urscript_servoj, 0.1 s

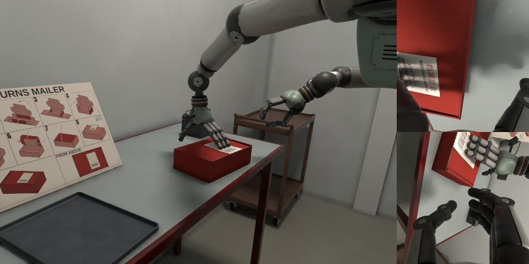R joints -7 59 -25 136 -25 -37 59, 451 -152 163, 64 44 -63, 51 37 78, 20, tips 0 -20 145, 23 18 146, 0 18 147, -23 17 146. L joints 82 -12 -133 32 -64 36 -36, 610 22 54, -14 0 -99, 99 1 -14, 126, tips 0 103 125, 23 -102 128, 0 -102 129, -23 -103 128. Torso joints 816. Base. Camera -49 841 407, 61 -74 -28, -76 -65 6
servoj([-0.1194, 1.0301, -0.4366, 2.3760, -0.4349, -0.6532, 1.0327]) # right
rq_move(214) # right
set_thumb([0.000, -0.020, 0.145]) # right
set_index([0.023, 0.018, 0.146]) # right
set_middle([0.000, 0.018, 0.147]) # right
set_ring([-0.023, 0.017, 0.146]) # right
servoj([1.4381, -0.2165, -2.3187, 0.5611, -1.1130, 0.6232, -0.6364]) # left
rq_move(0) # left
set_thumb([0.000, 0.103, 0.125]) # left
set_index([0.023, -0.102, 0.128]) # left
set_middle([0.000, -0.102, 0.129]) # left
set_ring([-0.023, -0.103, 0.128]) # left
set_torso([0.816])
set_base([0.000, 0.000, 0.0000])

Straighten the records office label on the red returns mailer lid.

servoj([-0.1185, 1.0294, -0.4371, 2.3760, -0.4358, -0.6541, 1.0330]) # right
set_thumb([0.000, -0.021, 0.145]) # right
set_ring([-0.023, 0.018, 0.147]) # right
servoj([1.4532, -0.1796, -2.2617, 0.6292, -1.1153, 0.5508, -0.6234]) # left
set_middle([0.000, -0.103, 0.128]) # left
set_ring([-0.023, -0.102, 0.128]) # left
set_base([0.000, 0.000, 0.0002])
